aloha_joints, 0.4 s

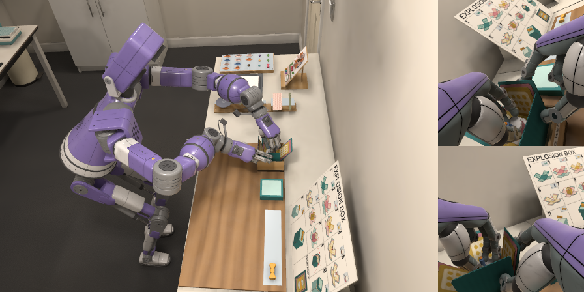R joints -54 133 71 117 21 -69 151, 621 -125 101, 54 45 -71, 71 -69 11, 55, tips 17 35 122, 23 104 125, 6 106 125, -10 40 66. L joints 112 7 -71 59 74 -58 -4, 664 -95 100, 5 -6 -100, -62 78 -8, 13, tips 15 -37 125, 24 -69 126, 5 -61 125, -10 -40 66. Torso joints 331. Base. Camera 597 -1232 1269, -8 70 -71, 100 2 -10
[1.963, 0.122, -1.242, 1.026, 1.292, -1.006, -0.062, 0.14, 0.015, -0.037, 0.125, 0.024, -0.069, 0.126, 0.005, -0.061, 0.125, -0.010, -0.040, 0.066, -0.935, 2.325, 1.231, 2.046, 0.362, -1.199, 2.633, 0.58, 0.017, 0.035, 0.122, 0.023, 0.104, 0.125, 0.006, 0.106, 0.125, -0.010, 0.040, 0.066, 0.331, 0.000, 0.000, 0.000]

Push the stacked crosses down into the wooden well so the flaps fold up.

[1.956, 0.117, -1.245, 1.011, 1.295, -1.006, -0.070, 0.18, 0.016, -0.039, 0.125, 0.021, -0.066, 0.125, 0.001, -0.076, 0.127, -0.010, -0.040, 0.066, -0.936, 2.326, 1.231, 2.042, 0.363, -1.196, 2.632, 0.57, 0.021, 0.037, 0.124, 0.024, 0.108, 0.123, 0.006, 0.106, 0.125, -0.010, 0.040, 0.065, 0.331, 0.000, 0.000, 0.000]
